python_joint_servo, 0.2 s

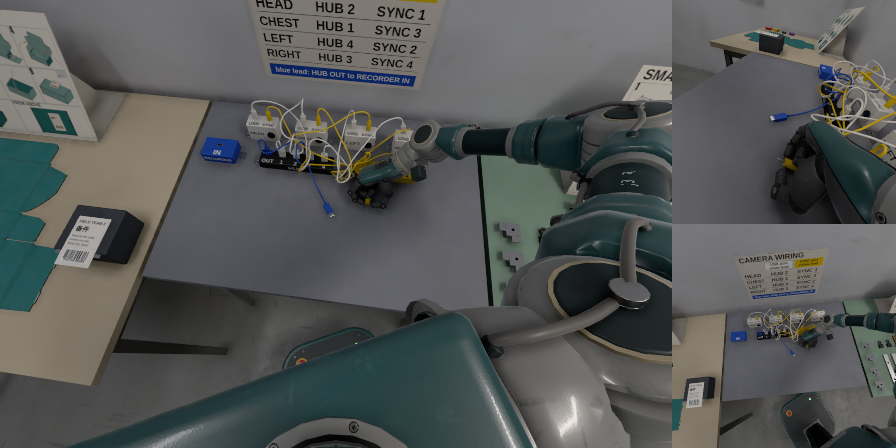R joints 60 60 -102 82 138 -42 -64, 424 -209 1, -36 24 -90, 55 84 1, 9, tips 18 30 107, 18 64 108, 7 43 74, -10 40 66, -21 39 60. Torso joints 776. Base. Head -18 65. Camera 110 -24 674, 39 -13 -91, -31 -95 0
arm.servo_j([1.041, 1.040, -1.776, 1.434, 2.416, -0.731, -1.118])
arm.gripper.move(0.009)
arm.move_thumb(0.018, 0.030, 0.107)
arm.move_index(0.018, 0.064, 0.108)
arm.move_middle(0.007, 0.043, 0.074)
arm.move_ring(-0.010, 0.040, 0.066)
arm.move_little(-0.021, 0.039, 0.060)
torso.move(0.776)
base.move(0.000, 0.000, 0.000)
head.move(-0.316, 1.142)

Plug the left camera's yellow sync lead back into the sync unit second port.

arm.servo_j([1.057, 1.064, -1.787, 1.490, 2.350, -0.653, -1.111])
arm.move_index(0.018, 0.064, 0.107)
